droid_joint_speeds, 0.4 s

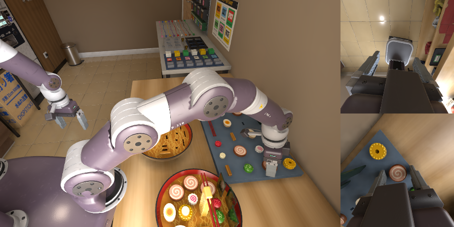R joints 68 51 11 65 -14 42 51, 233 -726 39, -8 -25 -97, -94 33 -1, 67. L joints -21 10 21 120 0 30 21, 342 78 78, 0 0 -100, 0 -100 0, 94. Torso joints 621. Base. Camera -128 -409 594, 74 9 -67, 9 -100 -3

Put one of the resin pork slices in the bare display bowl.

[0.00, 0.00, 0.00, 0.00, 0.00, 0.01, 0.00, 0.77, 0.00, 0.00, 0.00, 0.00, 0.00, 0.00, 0.00, 0.00, 0.000, 0.000, 0.000, 0.000]
